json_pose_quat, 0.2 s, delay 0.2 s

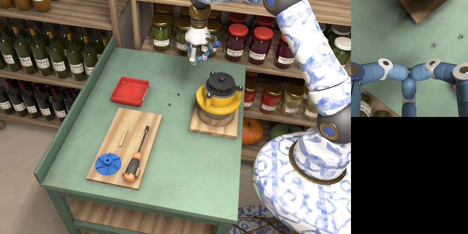R 465 -372 147, -2 4 -100, 93 37 0, 4, tips 0 -11 132, 9 5 133, -8 4 132. Base. Camera 386 595 879, 10 -67 -73, -98 -18 3
{"arm": {"position": [0.465, -0.372, 0.147], "rotation": [0.019, -0.560, -0.828, -0.011], "gripper": 0.004, "thumb": [0.000, -0.011, 0.132], "index": [0.009, 0.005, 0.133], "middle": [-0.008, 0.004, 0.132]}, "base": [0.000, 0.000, 0.000]}

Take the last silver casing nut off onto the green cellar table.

{"arm": {"position": [0.475, -0.383, 0.045], "rotation": [0.000, -0.561, -0.828, -0.002], "gripper": 0.000, "thumb": [0.000, -0.006, 0.129], "index": [0.002, -0.001, 0.127], "middle": [-0.002, 0.002, 0.128]}}
